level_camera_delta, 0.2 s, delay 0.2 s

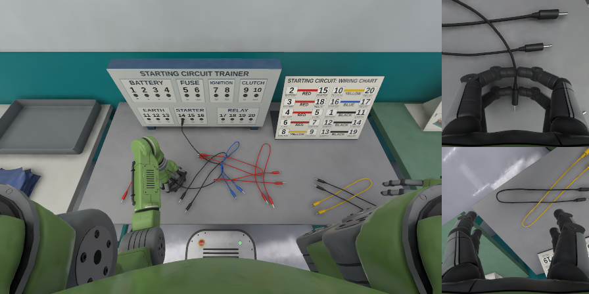R 644 623 154, 3 100 6, -87 0 49, 126, tips 18 -74 147, 18 74 147, -18 74 147, -18 -74 147. L -190 778 256, 28 94 -20, -58 0 -81, 0, tips 19 8 130, 18 -6 129, -18 -11 130, -18 11 130. Base. Head 0 60. Camera 1602, 0 87 50, 100 0 0

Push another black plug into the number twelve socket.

R500500500i500500500m500500500r500500500 L500509499519500527503t500501501i500497501m500501502r500499502 B500500500
